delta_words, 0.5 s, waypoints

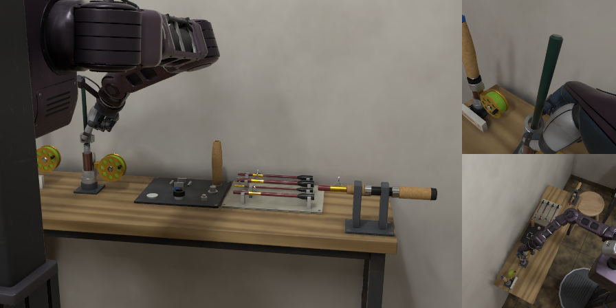R -346 403 1524, -50 87 -2, -2 1 100, 13, tips 14 21 104, 13 56 105, 6 37 53, -9 36 47, -18 35 43. Base. Camera 537, 0 28 96, 100 0 0

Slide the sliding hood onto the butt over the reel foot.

R right 1 down 10 near 1 tipaway 1 close 13t501516496i502484495m500500501r500500500l501499501 B500501500
